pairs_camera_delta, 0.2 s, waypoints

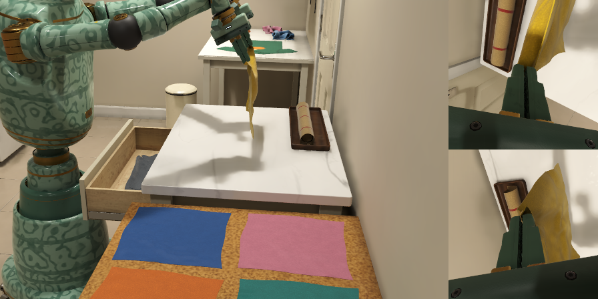R 64 -274 1533, 46 84 30, -88 39 26, 2. L 83 -368 1759, 45 84 30, -89 39 25, 2. Base. Camera 1461, 2 -92 -38

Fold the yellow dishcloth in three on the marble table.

R: position x=+0 y=+0 z=+0 grip=-1 | L: position x=+0 y=+0 z=+0 rotation rx=+0.0 ry=+0.0 rz=+0.1 grip=+2 | base forward=+0 left=+0 turn_left=+0.0
